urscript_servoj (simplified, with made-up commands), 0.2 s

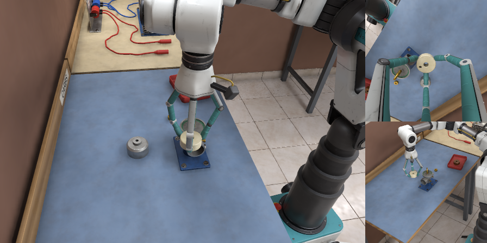R joints 104 21 -89 84 -82 95 -123, 540 25 173, 0 0 -100, 99 12 0, 47, tips 0 -30 199, 26 15 199, -26 15 199. Torso joints 296. Camera 711 479 647, -23 -72 -66, -96 28 4
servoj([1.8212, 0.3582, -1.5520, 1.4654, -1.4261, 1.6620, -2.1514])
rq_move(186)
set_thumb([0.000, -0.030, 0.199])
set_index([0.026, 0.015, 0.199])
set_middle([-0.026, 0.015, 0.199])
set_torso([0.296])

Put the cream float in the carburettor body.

servoj([1.8638, 0.5119, -1.5256, 1.6042, -1.3823, 1.7181, -2.3886])
rq_move(208)
set_thumb([0.000, -0.023, 0.198])
set_index([0.016, 0.010, 0.197])
set_middle([-0.016, 0.009, 0.197])
set_torso([0.298])
